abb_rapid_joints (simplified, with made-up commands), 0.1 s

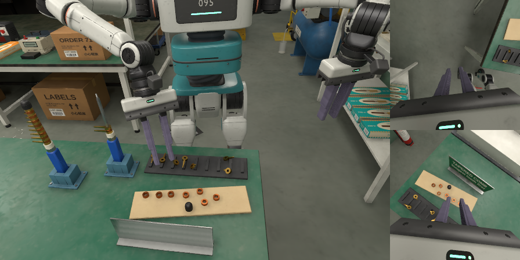R joints 109 34 -120 98 -94 52 45, 572 -136 150, 38 14 -92, 35 -94 0, 28. L joints 95 58 -92 95 -83 96 -131, 457 324 177, -10 -2 -99, 21 -98 0, 26. Torso joints 363. Base. Camera 1028 -31 590, -79 -3 -62, 1 100 -6
T_ROB_R: MoveAbsJ [109.1,33.9,-119.7,97.7,-93.8,52.0,45.1], v10, fine, tool0;
T_ROB_R: g_MoveTo 28.1;
T_ROB_L: MoveAbsJ [94.9,57.9,-91.8,94.6,-82.6,96.0,-130.9], v10, fine, tool0;
T_ROB_L: g_MoveTo 25.9;
Set_torso [363.1];
Set_base [0.0,0.0,0.0];

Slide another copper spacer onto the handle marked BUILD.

T_ROB_R: MoveAbsJ [105.6,26.9,-121.2,97.3,-101.5,52.2,63.4], v300, fine, tool0;
Set_base [-0.1,0.0,0.0];
